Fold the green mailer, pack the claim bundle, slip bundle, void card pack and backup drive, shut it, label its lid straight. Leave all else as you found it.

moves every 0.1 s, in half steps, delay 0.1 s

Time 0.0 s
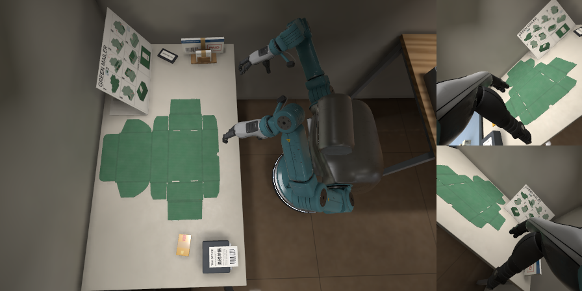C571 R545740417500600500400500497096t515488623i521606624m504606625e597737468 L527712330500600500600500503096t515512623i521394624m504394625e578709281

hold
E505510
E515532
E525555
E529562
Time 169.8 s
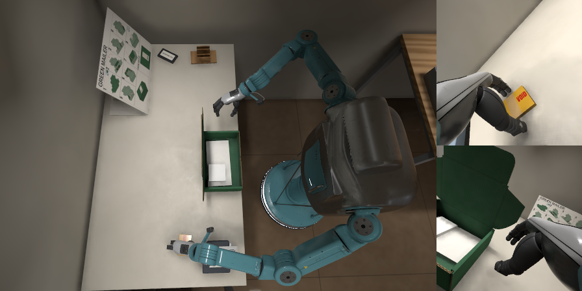C571 R514772381482592465402479495052t515513624i521580625m504580625e601735449 L472800240498600500600502493070t515496624i521410626m504411625e567754224

Lt500495500i500504500m500505500
Lt500495500i500504500m500505500
Lt500495500i500504500m500505500
Lt500495500i500504500m500505500
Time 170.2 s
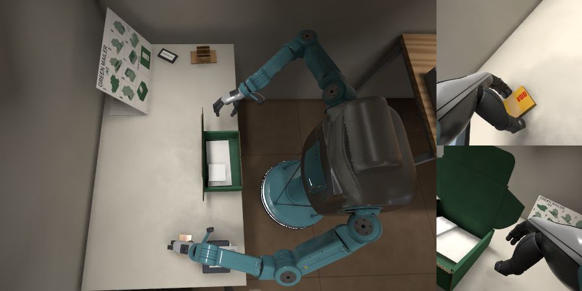C571 R514772381482592465402479495052t515513624i521580625m504580625e601735449 L472800240498600500600502493059t515491624i521415626m504418625e567754224

Lt500496500i500504500m500505500
Lt500496500i500505500m500505500
Lt500501500i500505500m500499500
Li500505500m500499500
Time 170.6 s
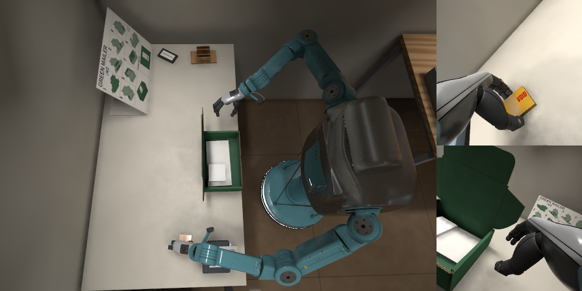C571 R514772381482592465402479495052t515513624i521580625m504580625e601735449 L471800240498600500600502493052t515488624i521421626m504421626e567754224

Lt500499500i500501500m500501500
Lt500492500i500503500m500503500
Lt501486499i500506499m500505499
Lt501482498i500510499m500506499
L500496500
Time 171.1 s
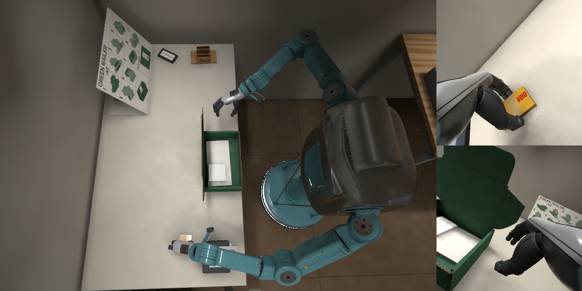C571 R514772381482592465402479495052t515513624i521580625m504580625e601735449 L472800240498600500600502493049t515487624i521423626m504422625e567754224

L500472500t501483497i500511498m500507498
L500444500t501483498e496476486
L500414500e493464482
L504398502500502500500
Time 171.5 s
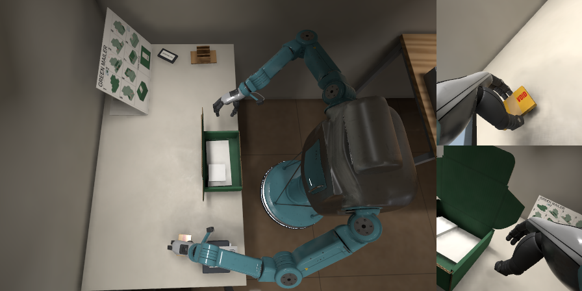C571 R514772381482592465402479495052t515513624i521580625m504580625e601735449 L472786240498600500600502493049t515487624i521423625m504423625e566750221

L523404517500514500500
L549424532500526500500
R502500500 L572456547500538500500
L588486557500546498500
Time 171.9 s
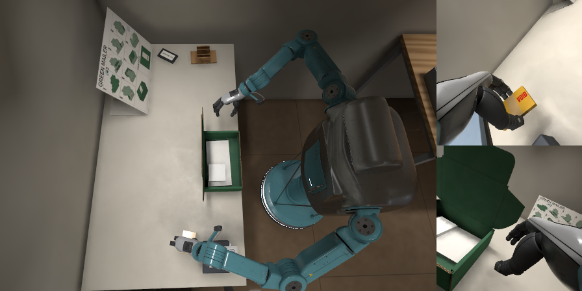C571 R515772381482592465402479495052t515513624i521580625m504580625e601735449 L481773246497600500597503476049t515487624i521423625m504423625e569747215

L594504563500550498500
L594506565502550498500
L596506563502552498500
L596504563500552498500
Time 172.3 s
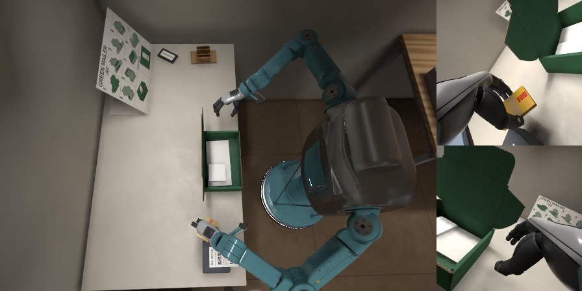C571 R515772381482592465402479495052t515513624i521580625m504580625e601735450 L501773259498600501582502443049t515487624i521423625m504423625e577751208

L596504563500552498500e523504483
L596506565500552498500
L596506563502550498500
L596504565502550498500
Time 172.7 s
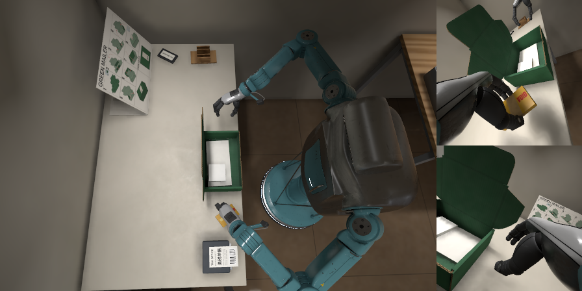C571 R515772381482592465402479495052t515513624i521580625m504580625e601735450 L524774275498600501552502414049t515487624i521423625m504423625e582753205

L594504565500552498500
L594504565500552498500
L596504565500550496500
L590504559502548498500
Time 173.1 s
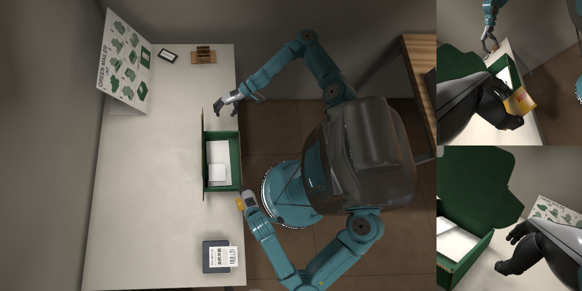C571 R515772381482592465402479495052t515513624i521580625m504580625e601735450 L544775288499600501517501401049t515487624i521423625m504423625e581755208

L557502538502530498500
hold
L502500502500502498500
hold
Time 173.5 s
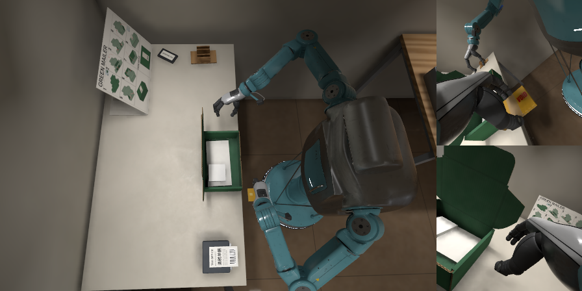C571 R515772381482592465402479495052t515513624i521580625m504580625e601735449 L549775291500600502508502400049t515487624i521423625m504423625e580757210

B501499500
B504494500
B510485500
B517474499
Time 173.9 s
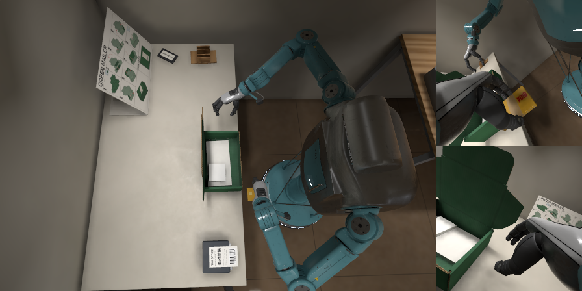C571 R513772384482592465402479495052t515513624i521580625m504580625e599735452 L547775294500600502507502400049t515487624i521424625m504423625e577757213

B523464499
B527457499
B530452499
B533449499
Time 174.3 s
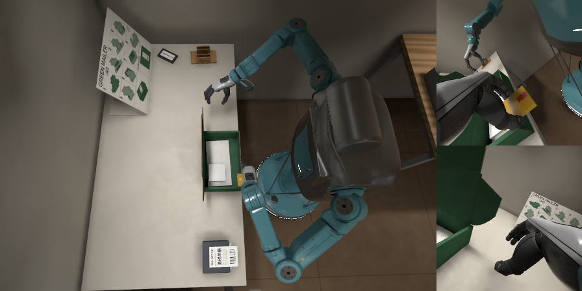C571 R499772406482592465402479496052t515513624i521580625m504580625e587735471 L533775316500600502507502400049t515487624i521423625m504423625e565757231

B533449499
B532451499
B529455499
B525462499
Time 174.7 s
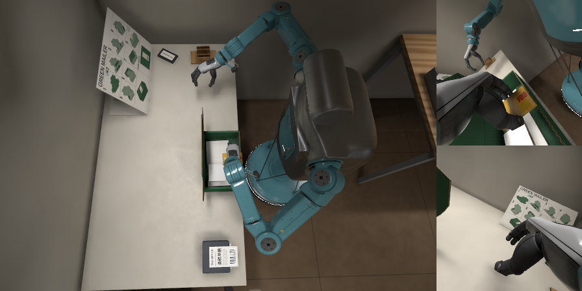C571 R485772425482592465402479496052t515513624i521580625m504580625e572735492 L519775335500600502507502400049t515487624i521423625m504423625e549757253

B519470499
B513479500
B507490500
hold
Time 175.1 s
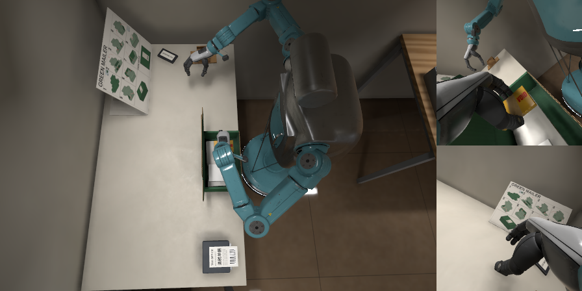C571 R479772435482592465402479496052t515513624i521580625m504580625e566735502 L512775345500600501507501400049t515487624i521423625m504423625e542757263

hold
hold
hold
hold
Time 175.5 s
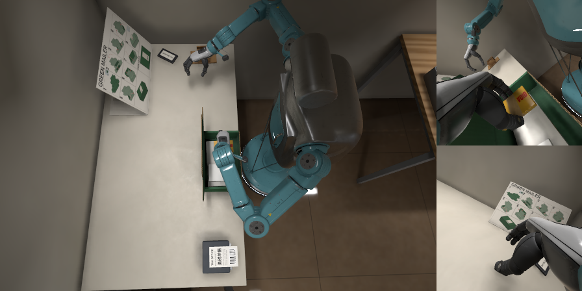C571 R479772435482592465402479496052t515513624i521580625m504580625e566735502 L513775344500600502507502400049t515487624i521424625m504423625e543757263

hold
hold
L498506500
L494534498
L488562494
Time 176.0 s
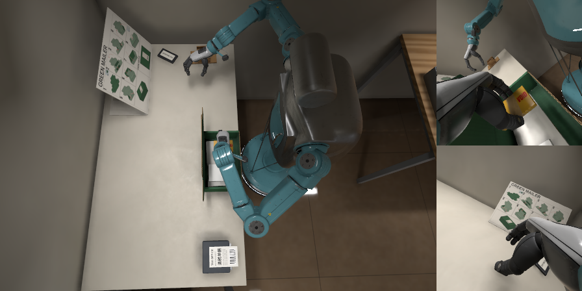C571 R479772435482592465402479496052t515513624i521580625m504580625e566735502 L512776344500600502507502400049t515487624i521423625m504423625e544758263

L486572494
L488570496
L494560498
L498546498
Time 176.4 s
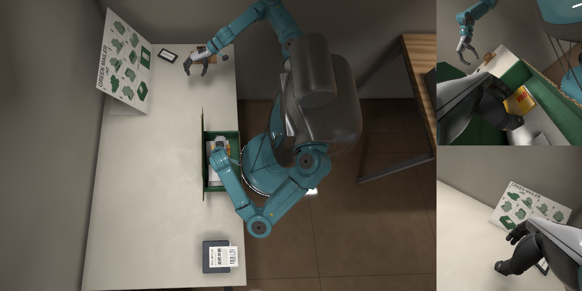C571 R479772435482592465402479496052t515513624i521580625m504580625e566735502 L510793343500600502507502400049t515487624i521424625m504423625e548763263

L500526498
L500508500
hold
hold
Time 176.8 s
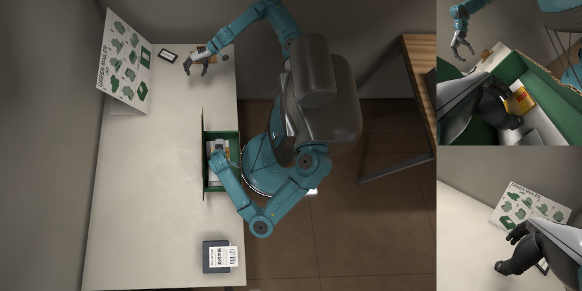C571 R479772435482592465402479496052t515513624i521580625m504580625e566735502 L510796343500600502507502400049t515487624i521424625m504423625e550764263

Lt501491499i499505499m500503500
L500498500t500499500i500500501m500501500
L500494500t500501500i500499500m500499500
L500490500t500502500i500499500m500498500
L500476500t500502500i500498500m500498500
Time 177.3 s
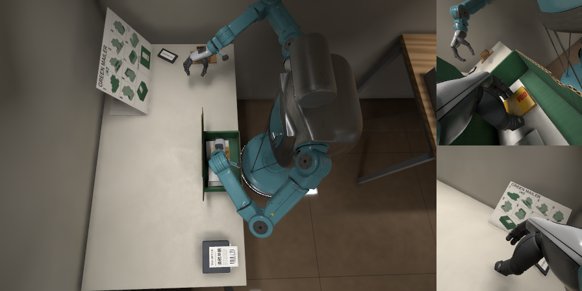C571 R479772435482592465402479496052t515513624i521580625m504580625e566735502 L510795343500600502507502400053t515489624i521422626m504421625e549763263

L500460500t500502500i500497500m500497500
L504446500t500507500i500491500m500492500
L508436500i500490500m500491500
L510428500m500493500
